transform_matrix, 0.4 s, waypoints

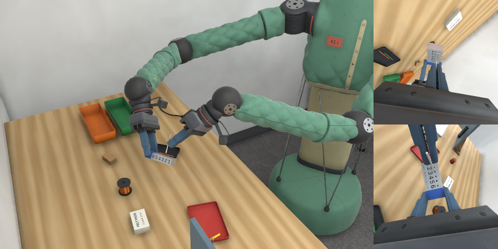R 1013 -427 137, 51 51 -69, 79 3 61, 40. L 989 -360 179, 47 -63 -62, 79 -2 61, 2. Camera 1706 102 839, -71 -41 -57, -48 88 -3
right matrix: -0.336 0.792 0.510 1.013 0.857 0.032 0.515 -0.427 0.391 0.610 -0.689 0.137; gripper: 0.040
left matrix: 0.394 0.789 0.472 0.989 0.780 -0.016 -0.626 -0.360 -0.486 0.615 -0.621 0.179; gripper: 0.002

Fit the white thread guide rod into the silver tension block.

right matrix: -0.335 0.796 0.504 1.013 0.855 0.032 0.518 -0.428 0.396 0.604 -0.691 0.137; gripper: 0.000
left matrix: 0.398 0.786 0.473 0.991 0.779 -0.018 -0.626 -0.360 -0.484 0.617 -0.620 0.177; gripper: 0.000
